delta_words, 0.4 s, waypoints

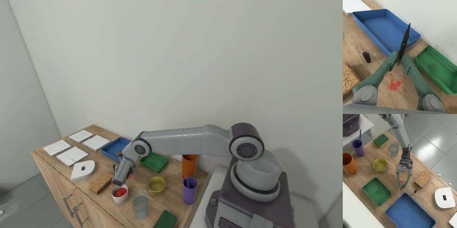R -242 594 622, -12 44 89, 99 0 14, 8. Camera 659, 0 43 90, 100 0 0

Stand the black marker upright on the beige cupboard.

R right 4 down 1 away 4 tipaway 3 ccw 17
